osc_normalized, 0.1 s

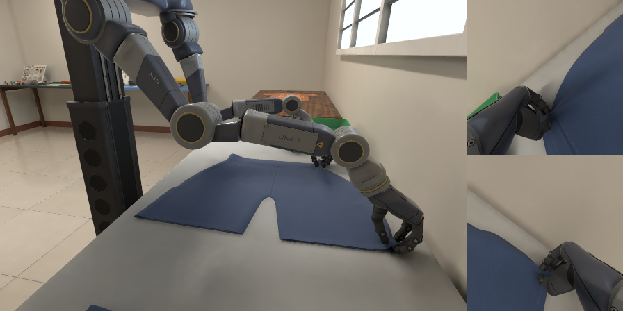R 708 -216 15, 0 0 -100, 100 0 0, 5, tips 16 38 123, 21 56 124, 4 59 125, -12 55 122, -28 58 109. L 590 199 16, 0 -1 -100, -100 0 0, 6, tips 16 -38 122, 21 -59 125, 4 -61 124, -12 -57 122, -28 -59 109. Base. Camera 496 -758 386, -22 91 -35, 97 23 -1

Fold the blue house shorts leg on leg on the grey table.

[0.000, 0.000, 0.000, 0.000, 0.000, 0.000, 0.94, -0.005, -0.028, 0.011, 0.000, 0.006, 0.004, 0.000, 0.000, 0.000, 0.000, -0.009, 0.000, 0.000, 0.000, 0.000, 0.000, 0.000, 0.000, 0.000, 0.000, 0.000, 1.00, -0.003, 0.017, 0.010, -0.005, -0.006, 0.006, 0.000, 0.000, 0.000, 0.000, 0.013, 0.000, 0.000, 0.000, 0.000, 0.000, 0.000, 0.000]
